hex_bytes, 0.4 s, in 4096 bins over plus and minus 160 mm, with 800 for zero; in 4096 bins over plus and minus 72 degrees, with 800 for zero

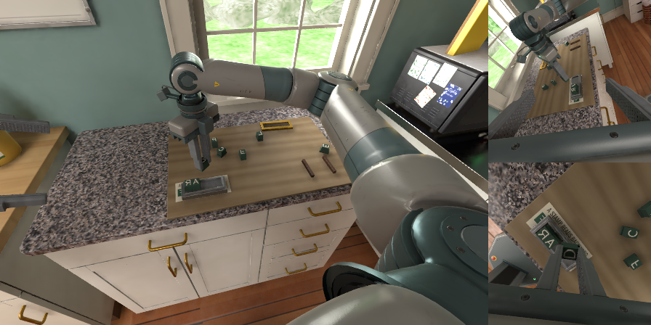R -120 445 456, 0 100 -1, 55 1 83, 25. L -341 251 259, 76 46 45, 32 34 -88, 128. Base. Camera 550, 0 70 71, 100 0 0

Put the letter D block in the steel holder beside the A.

75577787F7FC7FC4D0FFE800800800800800800000800800800
